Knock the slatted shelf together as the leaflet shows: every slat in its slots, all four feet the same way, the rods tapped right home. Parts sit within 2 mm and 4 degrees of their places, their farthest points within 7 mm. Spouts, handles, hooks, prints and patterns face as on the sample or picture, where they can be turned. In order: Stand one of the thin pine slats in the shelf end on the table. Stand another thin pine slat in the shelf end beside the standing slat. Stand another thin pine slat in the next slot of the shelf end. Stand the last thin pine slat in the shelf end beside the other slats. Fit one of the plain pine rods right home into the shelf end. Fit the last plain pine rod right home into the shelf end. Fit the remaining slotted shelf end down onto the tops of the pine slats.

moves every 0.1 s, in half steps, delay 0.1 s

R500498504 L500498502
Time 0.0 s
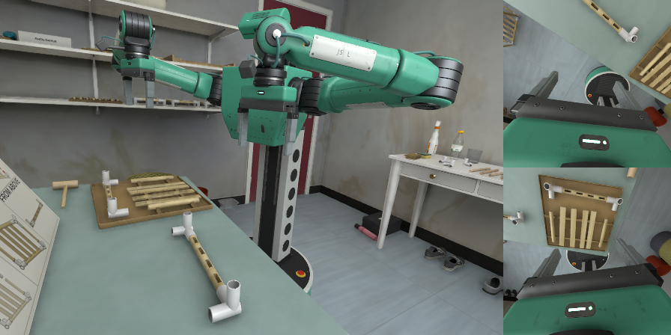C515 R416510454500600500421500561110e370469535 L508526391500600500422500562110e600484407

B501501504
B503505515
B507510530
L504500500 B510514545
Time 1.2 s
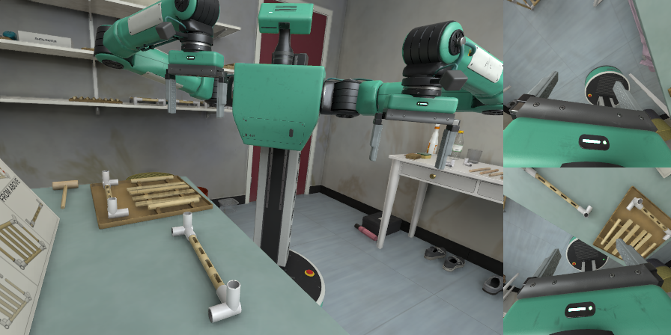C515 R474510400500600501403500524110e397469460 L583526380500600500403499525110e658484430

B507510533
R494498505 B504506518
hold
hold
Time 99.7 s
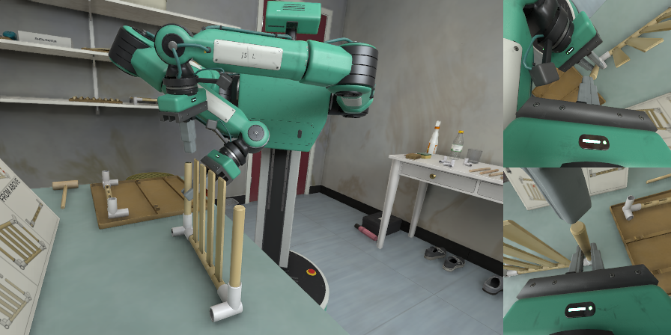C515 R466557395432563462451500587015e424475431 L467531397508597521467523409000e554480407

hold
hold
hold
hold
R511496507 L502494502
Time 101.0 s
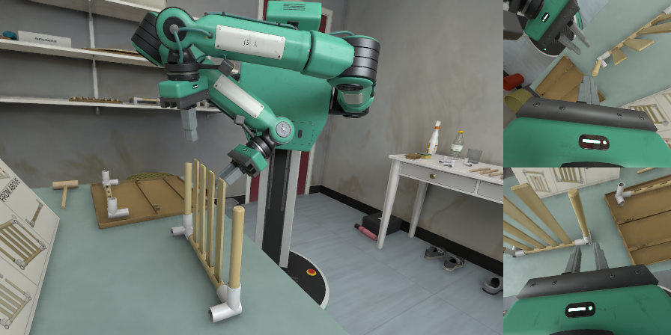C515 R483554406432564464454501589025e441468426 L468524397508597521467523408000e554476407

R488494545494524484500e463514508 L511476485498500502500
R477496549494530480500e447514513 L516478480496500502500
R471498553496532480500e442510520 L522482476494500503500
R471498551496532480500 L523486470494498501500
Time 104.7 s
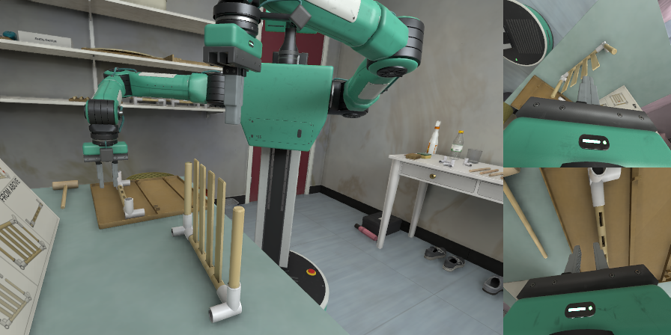C515 R397570438500600502585499553025e368493523 L494510357501600500466501406000e574468403

R518492500
R530490499498498502500
R538494498 L504498502
R542500498
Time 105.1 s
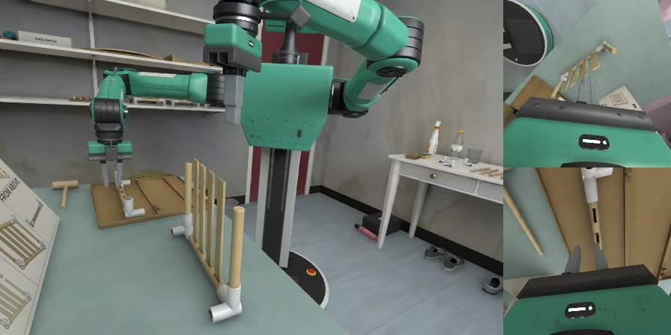C515 R402569437499600501585500553025e368492521 L494510357501600500466501406000e574468403

R534504499498500500500
R524506500
R514504503
hold
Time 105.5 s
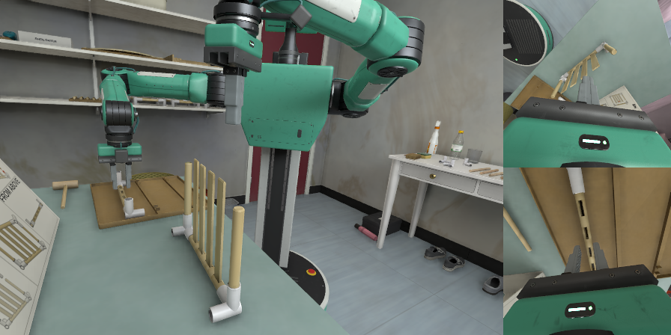C515 R408571437499600501585501553025e368492518 L494510357501600500466501406000e574468403

hold
R502498502
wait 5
R502500502
hold
R502506502500498500500
R502514502
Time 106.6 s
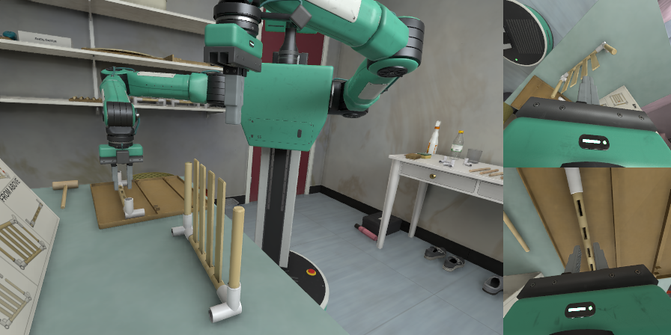C515 R408571437499600501585500553025e368492518 L494510357501600500466501406000e574468403

R500522502
R500524502
R502524504
R502520502
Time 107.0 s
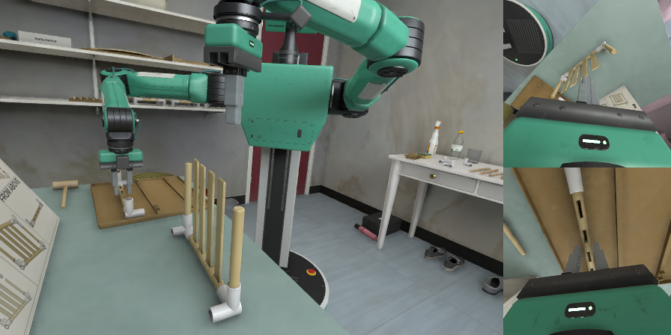C515 R408576437499600501584500554025e368493516 L494510357501600500466501406000e574468403

R502514502
R502510502
hold
hold
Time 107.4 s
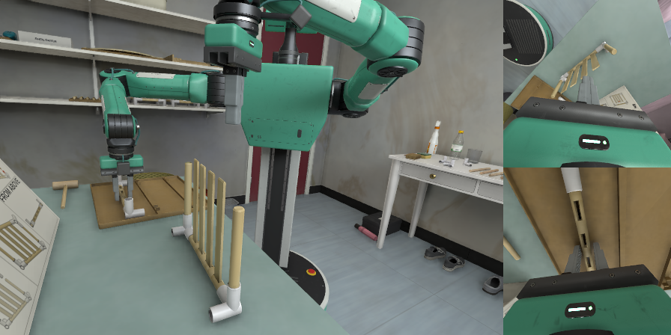C515 R408580437499600501584500554025e368494515 L494510357501600500466501406000e574468403

R502498500500500500483
hold
R502498502
hold
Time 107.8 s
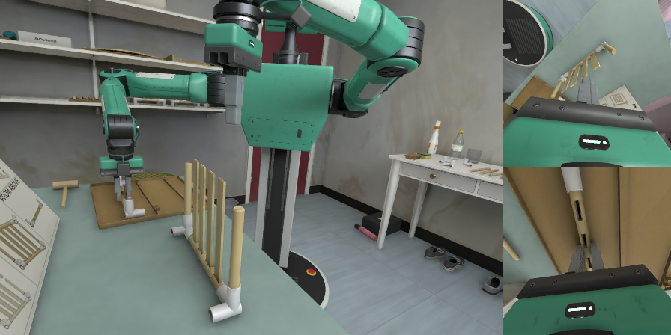C515 R408580437499600501584500554015e368494515 L494510357501600500466501406000e574468403

hold
R502496502
R502492502
R502482502
R502470502
R504456500500502498500
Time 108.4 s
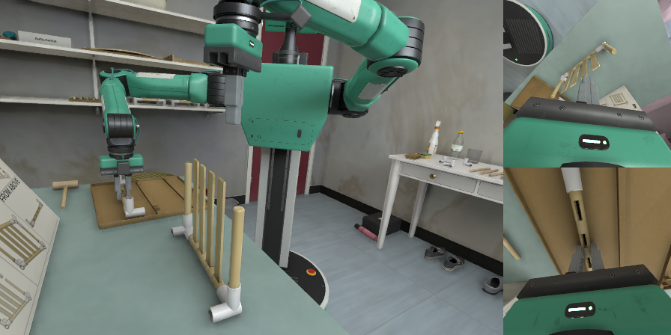C515 R408578437499600501584500554015e368493516 L494510357501600500466501406000e574468403

R506448497501502494500
R512448495507504487500e500486496 Le492502501
R517452492510508479500
R523456488513512473500
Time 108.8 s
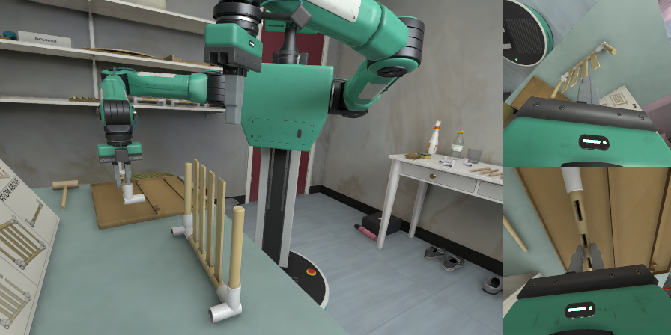C515 R409569437504600503585495552015e368492517 L494510357501600500466501406000e574468403

R527460485515514470500
R527460485515514468500 L502498504
R527460485515512466500 L500498504500502502536
R527460485517512466500 L495496509499504506500
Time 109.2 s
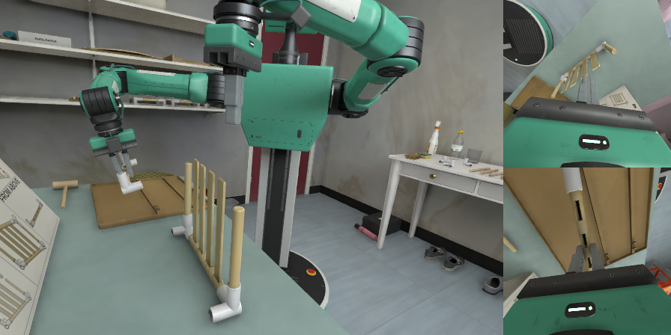C515 R414560433527596512586471542015e368490514 L494510357501600500466501406000e574468403

R528460483517514468500 L487496511495508513500
R529460485515514468500 L477496516494514521500
R527458485515514468500 L470494523493518527500
R524456484515514468500 L466492525493520529500
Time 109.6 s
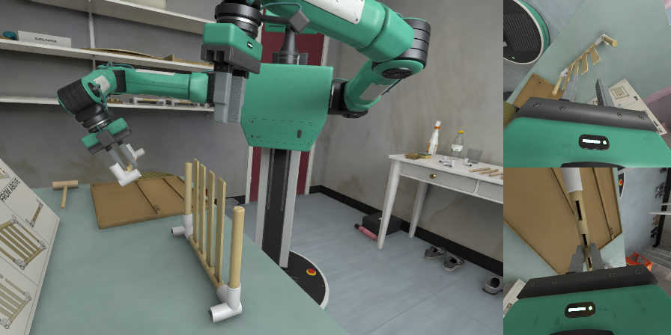C515 R420552430551584519579446529015e368490509 L490510359492600498460495408036e578469402

R526456483515512468500 L464492526493520531500
R526458483517512466500e503496474 L464492526491520531500e527520493
R526456481517514466500 L464490526491520531500e523520494
R524456482515514468500 L465490528493520531500
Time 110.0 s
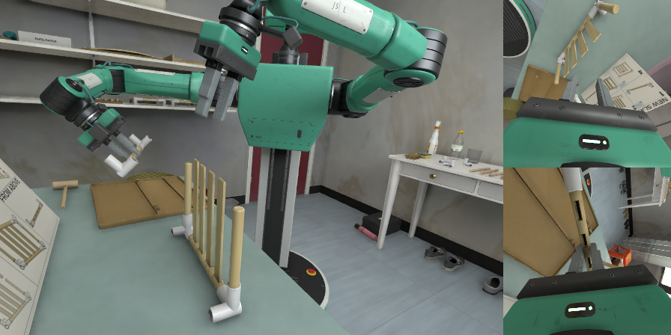C515 R425543426571567522565425514015e369490505 L482509364469595495450479416036e585473401

R524456482515514468500 L465490528493520531500
R524456482515514468500 L464490526491520531500
R522454482515514468500 L465490528491522531500
R522454482517514466500 L467488529493522531500
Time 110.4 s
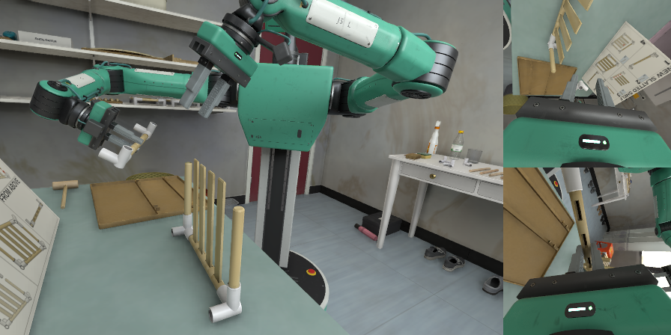C515 R430533421587545520546411499015e369490502 L474507369448585495444462426036e590479400

R522454480515514466500 L467488527493520531500
R522456480515512468500 L465488528491520531500
R522456480515512468500 L467488529491520531500e500546498
R522454480515514466500e503506490 L469488529493520531500e498544498
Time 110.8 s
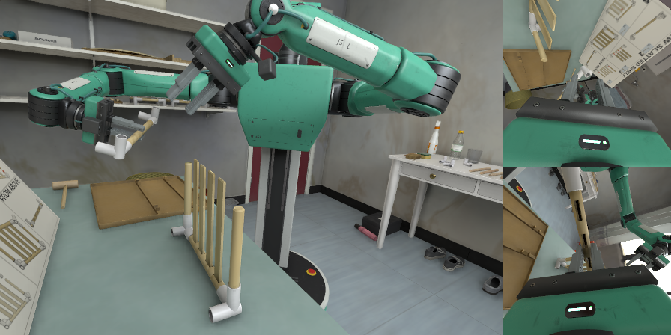C515 R434524417597520515522404484015e370492500 L466505375430571500444445438036e592489399

R520452480517514466500 L467488529493520531500
R520454480515514468500 L467488529493520531500
R518456480515514468500 L467492529493520529500
R518454478517514468500 L466494525492516523500
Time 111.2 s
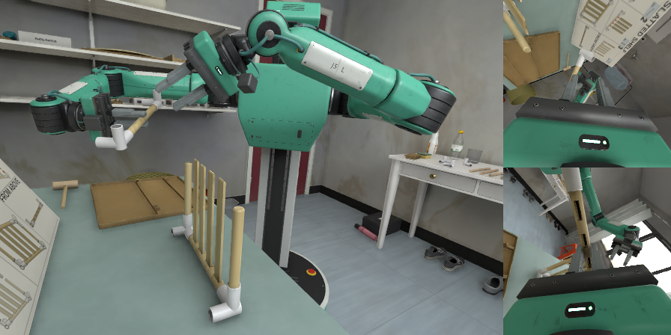C515 R438514412600494506496404472015e370494499 L458503381416554508450430449036e591499399

R518456478515514468500 L466500519496510517500
R516456480515514468500 L469506513497506510500
R514458481515512470500 L473508509
R513466485512510475500 L482506506
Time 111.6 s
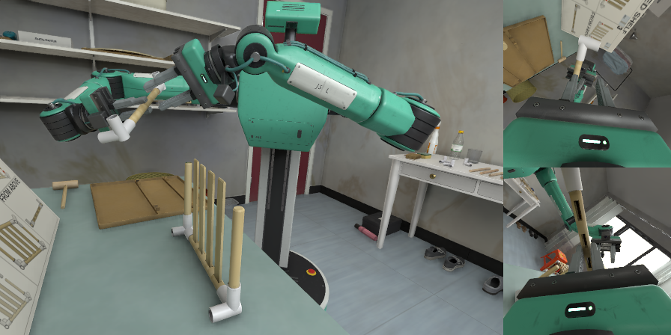C515 R441505407595471494471412462015e370496499 L451503385411543514455422456036e586507400

R511474489508508481500 L490504505
R507484493505506489500
R506492499502502496500
hold
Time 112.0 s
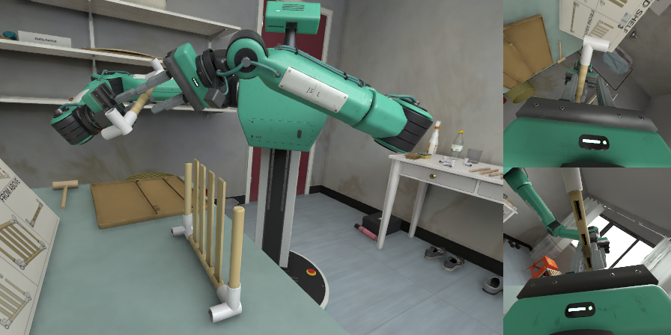C515 R443500404590458486456420459015e370497499 L447504386411543514456422456036e583508400

R502498502
hold
hold
hold
